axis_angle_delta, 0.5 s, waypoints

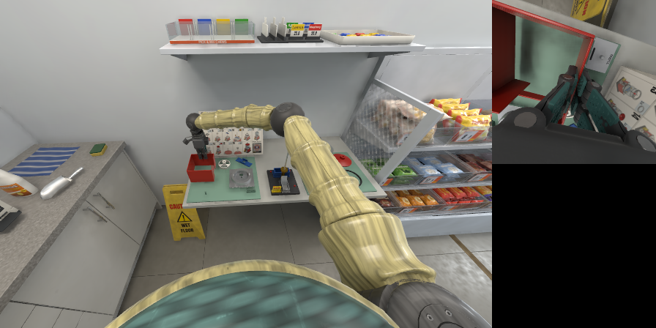R 914 52 109, 1 0 -100, 98 -20 1, 3. Base. Head -14 44. Camera 132 -19 761, 70 -17 -70, -24 -97 0

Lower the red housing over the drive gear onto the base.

position: -6.9 -13.1 11.5; rotation: 0.02 0.03 -1.00 22.7; gripper: 0.0
